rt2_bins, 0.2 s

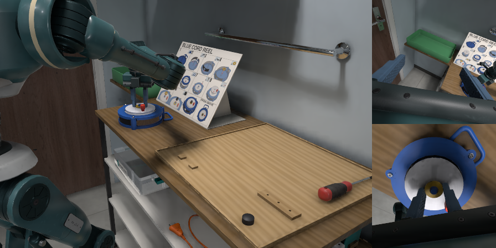R 508 -151 70, 0 0 -100, 16 -99 0, 34. L 450 265 417, 87 -32 -38, -34 -94 -1, 110. Base. Camera -541 -697 459, 88 30 -38, 32 -95 0

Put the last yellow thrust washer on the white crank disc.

0 128 128 127 128 128 128 255 128 128 128 128 128 128 0 128 128 128
